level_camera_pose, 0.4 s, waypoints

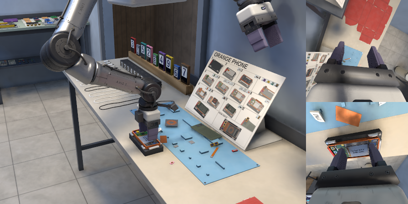R -19 593 1057, -1 100 0, 45 1 -89, 61. L 304 204 844, 37 83 -42, -76 1 -65, 63. Base. Camera 645, 0 41 91, 100 0 0
R495648514499600500545501411061 L576551461537583458424501435063 B500500500

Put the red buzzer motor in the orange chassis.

R495646514500600500545500411061
